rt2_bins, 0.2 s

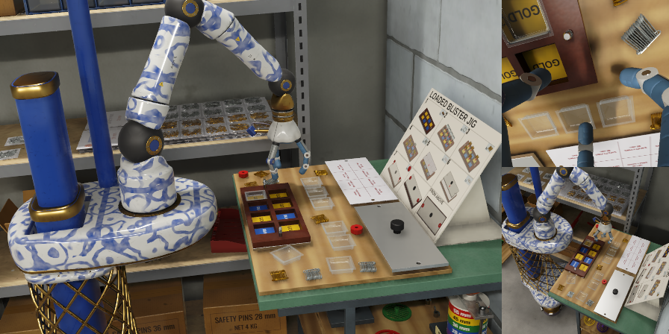R 434 138 87, -1 -1 -100, 71 70 -2, 77, tips 0 -47 146, 41 23 147, -40 24 147. Base. Camera 195 -1430 766, 8 92 -39, 99 -12 -6

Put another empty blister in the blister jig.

0 158 148 128 128 128 103 116 128 128 128 128 128 128 128 128 128 128 128 128
